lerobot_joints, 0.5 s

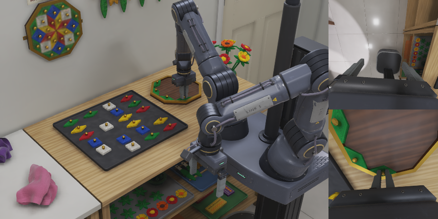R joints 100 33 -12 99 23 34 -31, -73 -585 35, 1 6 -100, -100 9 0, 11. L joints -16 20 3 102 -22 66 29, 422 140 280, 0 0 -100, 0 -100 0, 110. Torso joints 532. Base. Camera 1109 868 1189, -49 -67 -55, -81 59 0
{"right_j1.pos": 99.9, "right_j2.pos": 33.4, "right_j3.pos": -12.2, "right_j4.pos": 99.0, "right_j5.pos": 22.6, "right_j6.pos": 34.2, "right_j7.pos": -31.2, "right_grip.pos": 10, "left_j1.pos": -16.0, "left_j2.pos": 20.4, "left_j3.pos": 2.7, "left_j4.pos": 102.2, "left_j5.pos": -21.9, "left_j6.pos": 65.8, "left_j7.pos": 29.1, "left_grip.pos": 100, "t1.pos": 531.8, "forward.pos": 0.0, "left.pos": 0.0, "turn_left.pos": 0.0}

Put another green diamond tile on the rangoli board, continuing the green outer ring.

{"right_j1.pos": 99.3, "right_j2.pos": 31.6, "right_j3.pos": -12.8, "right_j4.pos": 99.6, "right_j5.pos": 21.9, "right_j6.pos": 35.4, "right_j7.pos": -30.5, "right_grip.pos": 28, "left_j1.pos": -16.0, "left_j2.pos": 20.4, "left_j3.pos": 2.7, "left_j4.pos": 102.2, "left_j5.pos": -21.9, "left_j6.pos": 65.8, "left_j7.pos": 29.1, "left_grip.pos": 100, "t1.pos": 531.9, "forward.pos": 0.0, "left.pos": 0.0, "turn_left.pos": 0.0}
